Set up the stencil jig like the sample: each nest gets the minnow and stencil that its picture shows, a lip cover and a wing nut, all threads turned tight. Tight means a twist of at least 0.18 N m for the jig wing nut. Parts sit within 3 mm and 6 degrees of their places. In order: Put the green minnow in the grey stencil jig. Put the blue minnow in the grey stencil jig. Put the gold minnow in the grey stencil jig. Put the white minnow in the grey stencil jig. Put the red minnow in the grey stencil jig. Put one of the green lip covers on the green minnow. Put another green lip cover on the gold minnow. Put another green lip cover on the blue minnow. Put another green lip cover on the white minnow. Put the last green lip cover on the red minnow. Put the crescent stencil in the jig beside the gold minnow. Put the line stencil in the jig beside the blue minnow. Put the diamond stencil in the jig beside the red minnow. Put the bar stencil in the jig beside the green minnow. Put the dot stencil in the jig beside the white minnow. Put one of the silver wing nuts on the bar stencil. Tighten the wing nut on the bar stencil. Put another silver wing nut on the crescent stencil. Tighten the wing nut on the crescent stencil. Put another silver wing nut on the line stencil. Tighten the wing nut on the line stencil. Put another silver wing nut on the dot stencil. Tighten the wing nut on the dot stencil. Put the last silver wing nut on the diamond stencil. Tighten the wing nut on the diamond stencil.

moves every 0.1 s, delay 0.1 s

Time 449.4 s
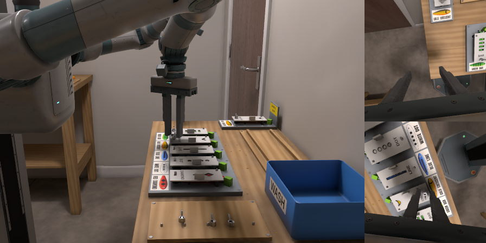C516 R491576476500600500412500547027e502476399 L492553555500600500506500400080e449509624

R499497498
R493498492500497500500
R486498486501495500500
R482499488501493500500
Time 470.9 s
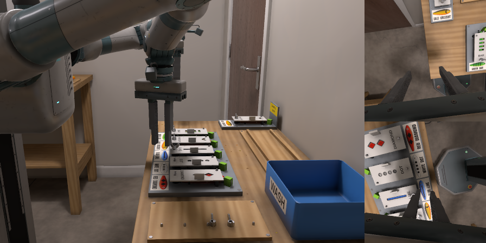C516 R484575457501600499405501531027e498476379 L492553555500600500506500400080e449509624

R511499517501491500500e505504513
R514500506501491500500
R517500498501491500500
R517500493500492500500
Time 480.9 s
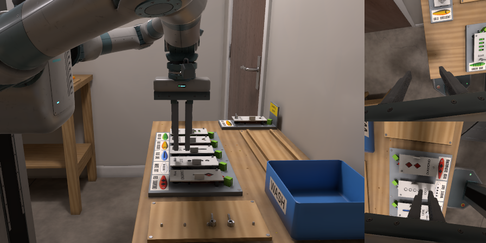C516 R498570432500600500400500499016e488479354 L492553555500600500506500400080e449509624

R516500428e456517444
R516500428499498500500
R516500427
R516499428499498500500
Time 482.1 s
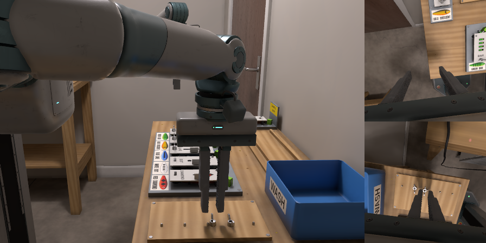C516 R512577377500600500400500494016e453496317 L492553555500600500506500400080e449509624

hold
hold
R499499500
hold
R499499501
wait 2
R499499501
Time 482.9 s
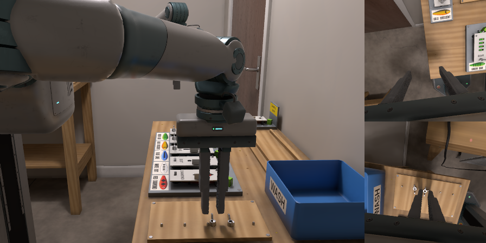C516 R512577377500600500400500494016e453496317 L492553555500600500506500400080e449509624

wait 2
R499502500
R500505500
R500508499
R499510500
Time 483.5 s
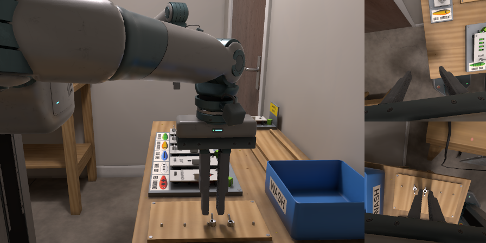C516 R512578377500600500400500494016e453497317 L492553555500600500506500400080e449509624

R499509500
R499507500
hold
R499502500
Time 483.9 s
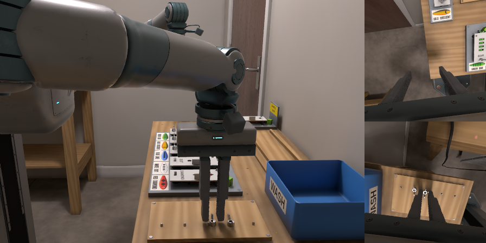C516 R512581377500600500400500494016e453498317 L492553555500600500506500400080e449509624

hold
hold
R499499500500500500484
hold
hold
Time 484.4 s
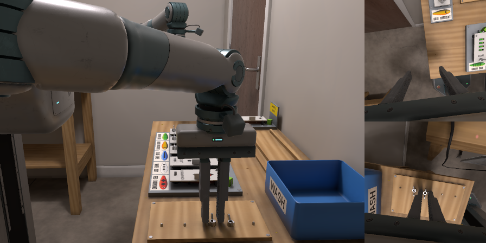C516 R512581377500600500400500494016e454498317 L492553555500600500506500400080e449509624

hold
hold
hold
hold
hold
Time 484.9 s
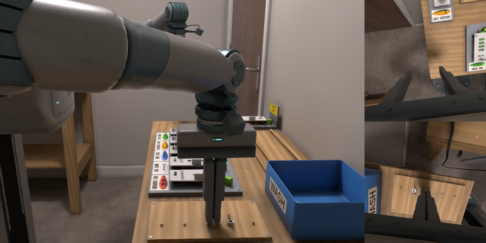C516 R512581377500600500400500494002e454498317 L492553555500600500506500400080e449509624

R499492500
R499484502
R496471509500498500500
R493464520500496500500e507483507
R488469537500495500500e516480513
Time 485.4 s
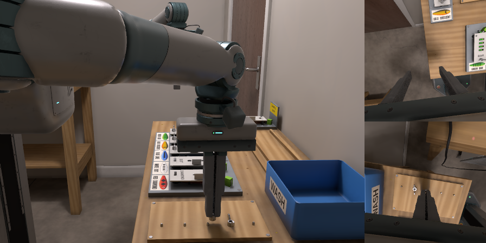C516 R512577377500600500400500493002e453497317 L492553555500600500506500400080e449509624

R483481551500494501500e527479521
R480491561500493501500e534480526
R479496565500493501500e539482531
R478498566501493500500e540483535
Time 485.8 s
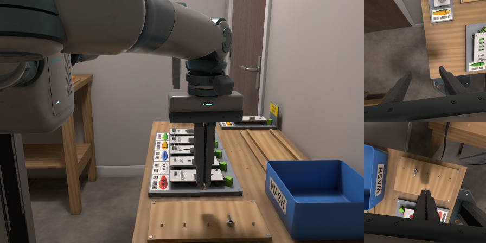C516 R508570392500600499401500487002e460490323 L492553555500600500506500400080e449509624

R477499566501493500500e541483539
R477500566501493500500e543484545
R478500565501493500500e543485549
R479500563501493500500e541487551
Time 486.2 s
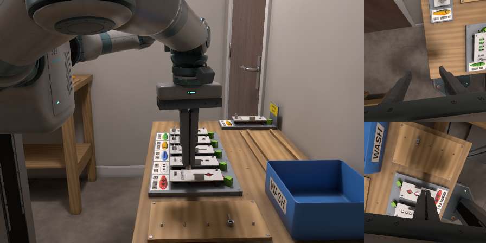C516 R501569414500600499402500479002e474484335 L492553555500600500506500400080e449509624

R481501558501494500500e536488549
R484504544501495500500
R489507528
R494507514501498501500
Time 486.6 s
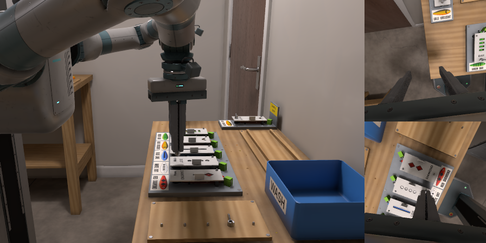C516 R495570433500600499404500472002e486479352 L492553555500600500506500400080e449509624

R497504505
hold
hold
hold
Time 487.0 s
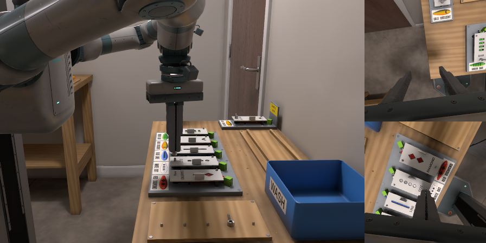C516 R493572437499600500405500470002e489480355 L492553555500600500506500400080e449509624

R499501499500500499500
R500504499
R500506499
R499507500
R499507500
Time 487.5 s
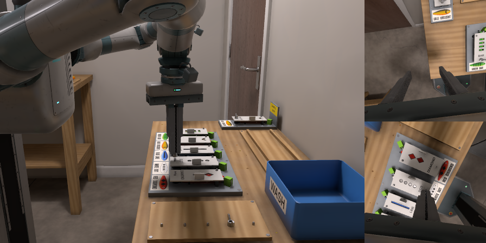C516 R493573437500600500405500470002e489481355 L492553555500600500506500400080e449509624

R499506499
R499504499
hold
hold
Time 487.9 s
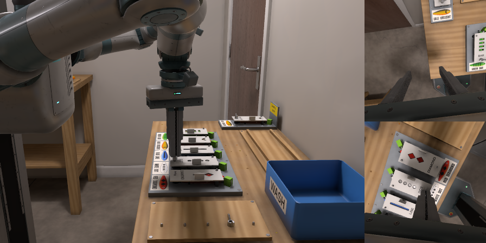C516 R493575437500600500405500470002e490482356 L492553555500600500506500400080e449509624

hold
R498501499500522500500
R498501499500544500500e500496503
R498501499500561500500
R498501499500564500525e500493504
